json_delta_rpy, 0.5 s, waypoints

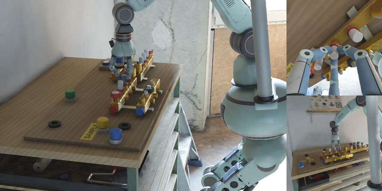R 436 198 110, 0 1 -100, -96 -28 0, 16, tips 0 -16 146, 13 8 146, -14 8 146. Base. Camera 3 1830 700, 20 -91 -37, -98 -21 0

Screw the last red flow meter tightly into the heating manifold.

{"arm": {"position": {"x": -0.3, "y": 0.2, "z": 0.1}, "rotation": {"roll": 0.0, "pitch": 0.1, "yaw": -30.0}, "grip": 0.00, "thumb": {"thumb_x": 0.0, "thumb_y": 17.7, "thumb_z": -10.0}, "index": {"index_x": -22.4, "index_y": -13.3, "index_z": -15.4}, "middle": {"middle_x": 22.5, "middle_y": -12.3, "middle_z": -15.5}}, "base": {"forward": -0.1, "left": 0.1, "turn_left": 0.0}}
